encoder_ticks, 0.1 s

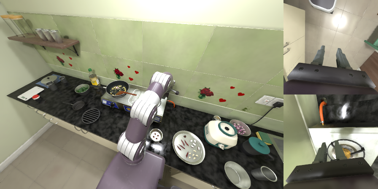R joints 100 40 22 70 15 34 -118, 1 -727 211, 9 -28 -96, -11 95 -29, 28. L joints 6 10 35 109 0 22 0, 391 220 204, 7 1 -100, -11 99 0, 39. Torso joints 810. Base. Head -69 46. Camera -25 -78 867, 25 -65 -72, -93 -36 0
3186,2499,2295,2850,2216,2435,701,28,2113,2162,2449,3288,2050,2294,2051,39,810,0,0,2048,1266,2568

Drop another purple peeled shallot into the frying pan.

3188,2500,2295,2849,2218,2436,698,28,2113,2159,2449,3291,2050,2292,2050,39,810,-23,0,2049,1268,2568
